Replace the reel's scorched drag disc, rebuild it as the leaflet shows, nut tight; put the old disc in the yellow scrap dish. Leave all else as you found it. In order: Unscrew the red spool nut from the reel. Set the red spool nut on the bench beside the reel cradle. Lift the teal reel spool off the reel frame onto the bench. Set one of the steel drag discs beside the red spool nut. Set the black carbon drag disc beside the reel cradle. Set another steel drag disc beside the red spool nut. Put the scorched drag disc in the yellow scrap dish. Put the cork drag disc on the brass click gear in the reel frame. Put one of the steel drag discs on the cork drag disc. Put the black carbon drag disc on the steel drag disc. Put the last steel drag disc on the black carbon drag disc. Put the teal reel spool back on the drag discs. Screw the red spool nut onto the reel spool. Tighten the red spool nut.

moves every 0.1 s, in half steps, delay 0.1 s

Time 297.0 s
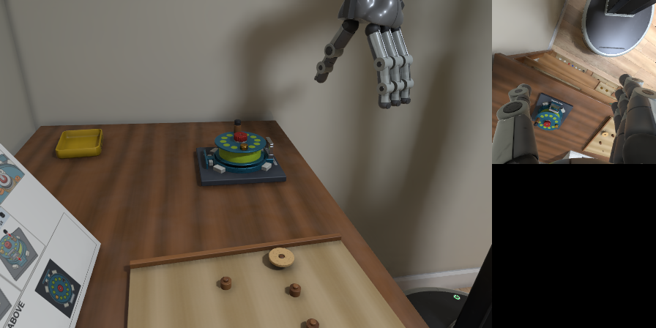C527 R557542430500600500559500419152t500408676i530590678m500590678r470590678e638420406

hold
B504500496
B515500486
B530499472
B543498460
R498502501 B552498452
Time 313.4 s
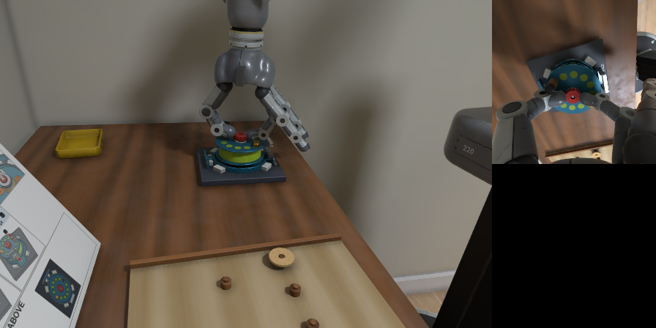C527 R502569419500600500599500488020t500476657i530620661m500519659r470621661e568431391

R500498500500496500500t500516492i500492506m500474485r500492506
R500498500500486500500i500492506r500492506
R501500502500472500500i500492505r500492505
R501500502502442499500i500492505r500492505
R501500502502412499500r500493504
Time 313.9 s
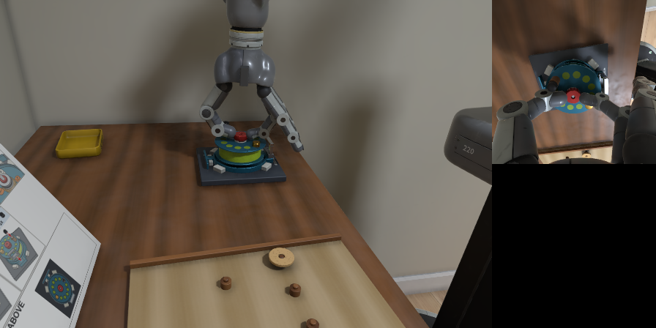C527 R502569419500600500599500514019t500477657i530606671m500519659r470607670e568431393

R501500502500400500500i500494503r500492504e510502528
R498500501500398500500
R498500501500398500500i500495503r500494503
R498500501500398500500i500495502r500494503
R498500501500398500500e508504529
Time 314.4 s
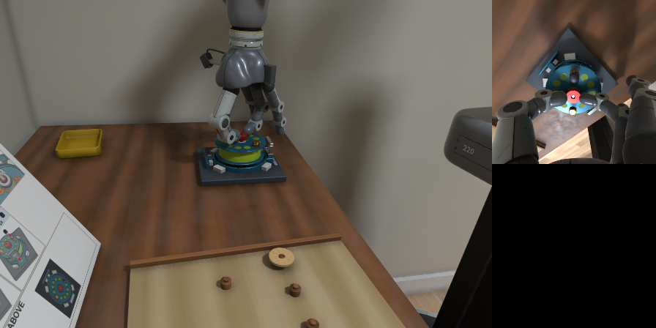C527 R502569419500600500544500590019t500477657i530599675m500519659r470598675e571431399

R498500501500398500500
R498500501500400500500i500497501
R497500499500400500500
R497500499500398500500e508506529
R499500498502398499500
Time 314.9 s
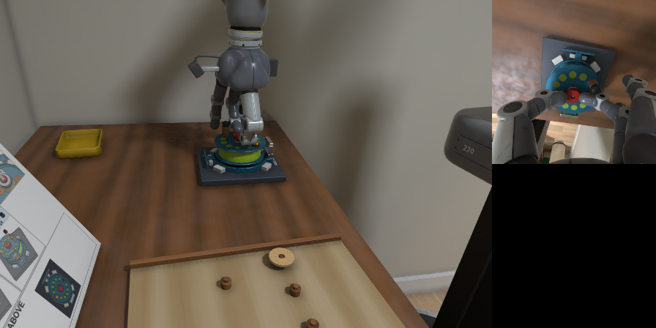C527 R501569419500600500459500591019t500477657i530595676m500519659r470595676e572432405

R499500498502400499500
R499500498500400500500
R499502498500398500500e512510532
R499502498500398500500
R499500498500398500500
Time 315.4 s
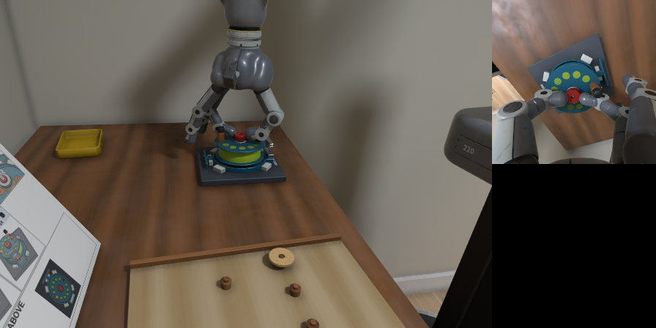C527 R501569419500600500401500517019t500477657i530594676m500519659r470595676e575434413

R501502497500398500500
R501502497500398500500
R501502497500400500500e510514533
R502502499500400500500
R502502499500398500500
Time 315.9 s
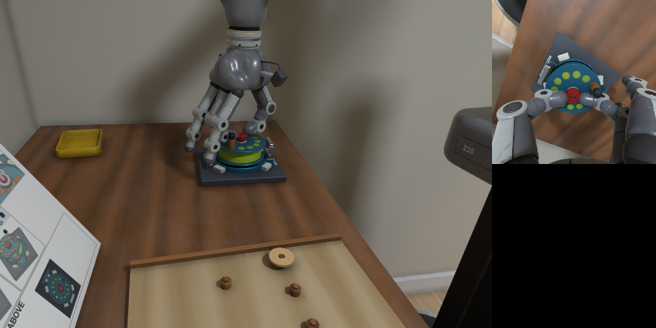C527 R501569418500600500431500428019t500477657i530594676m500519659r470595676e577437420

R502502499502398499500
R502502499500400500500e510518533
R502502499499400498500
R503502501499406498500
R502502499500442500500
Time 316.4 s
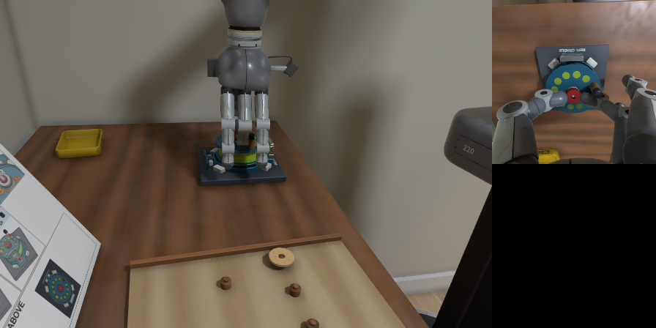C527 R501569418500600500529500404019t500477657i530594676m500519659r470595676e580441430

R502502499500480500500
R502502499500498500500
hold
Rt500512494m500479488
Rt500504498m500492497
R500502500500504500500t500499500m500501500
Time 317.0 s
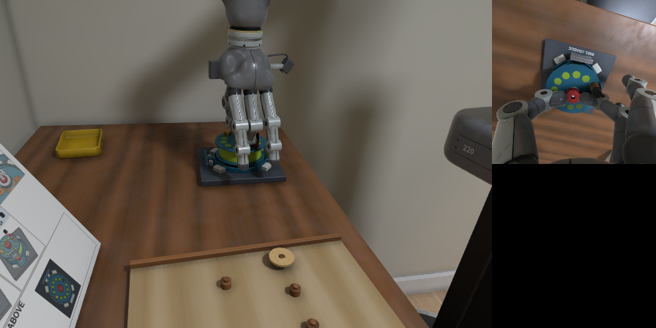C527 R501569418500600500537500407019t500477657i530594676m500519659r470595676e581442430

Rt500498500m500502500
R500502500500512500500t500497500m500503500
R500500500500548500500t500496500m500503500
R500500500500586500500t500496501i500514493m500505500r500514492e494490481
R500500500500602500500i500517491r500519489
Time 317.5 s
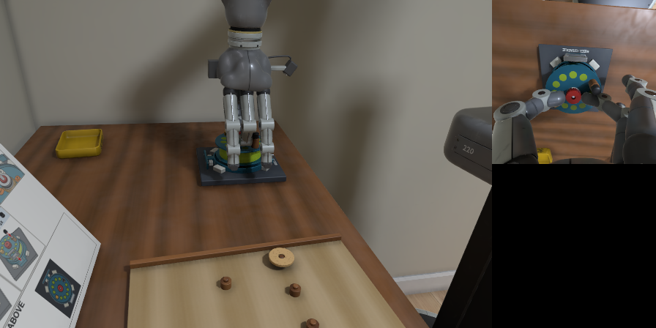C527 R501569418500600500512500401027t500473657i530595676m500523660r470595676e580441429

R498500501500604500500t500499501i500517490m500502500r500520488
R498498501500604500500i500516489r500517488
R498498501500604500500t500501500i500513490r500511491
R499498503500604500500i500510492r500507494e492488475
R501500502500604500500i500506495r500504497
